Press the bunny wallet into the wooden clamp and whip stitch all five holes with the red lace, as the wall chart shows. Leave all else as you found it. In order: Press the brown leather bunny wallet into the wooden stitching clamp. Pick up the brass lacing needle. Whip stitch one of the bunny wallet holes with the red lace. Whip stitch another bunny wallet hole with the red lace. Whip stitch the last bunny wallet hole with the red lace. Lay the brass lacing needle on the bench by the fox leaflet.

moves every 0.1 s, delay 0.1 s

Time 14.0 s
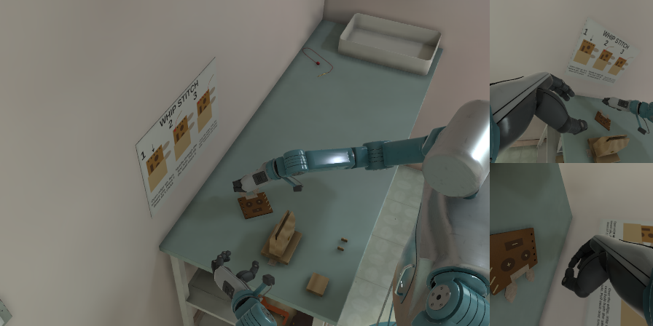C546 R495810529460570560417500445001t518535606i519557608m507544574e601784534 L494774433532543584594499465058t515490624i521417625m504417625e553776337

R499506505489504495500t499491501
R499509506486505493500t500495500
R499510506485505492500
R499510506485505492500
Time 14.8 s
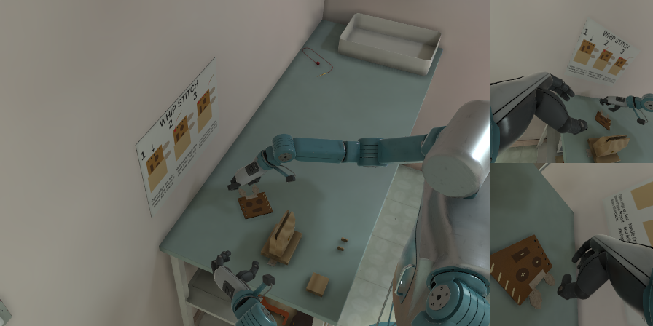C546 R495818532482593531409497458019t517523607i517571608m507544574e596781533 L494774433532543584594499465058t515490624i521417625m504417625e553776337

R499511507484505492500
R499511508485506492500
R499513507486505493500
R499514506489504495500
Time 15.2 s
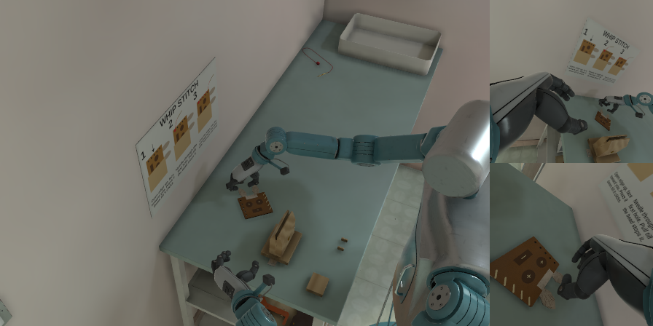C546 R495823535495599510406499466019t517523607i517571608m507544574e591777532 L494774433532543584594499465058t515490624i521417625m504417625e553776337

R500518505492503496500
R501517503495502498500
R501514502498501499500
R500509501
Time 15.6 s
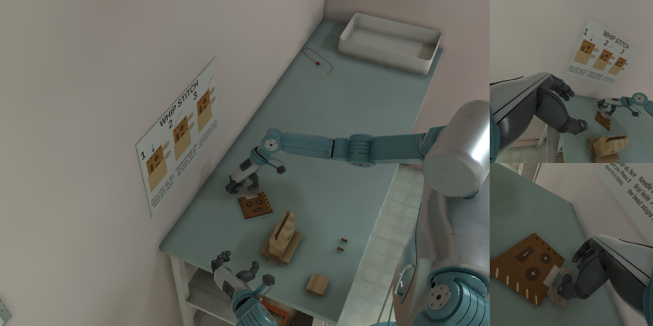C546 R495830536500600500405500470019t517523607i517571608m507544574e587775530 L494774433532543584594499465058t515490624i521417625m504417625e553776337

R499504501
hold
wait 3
R500501500
R500503501500501500500
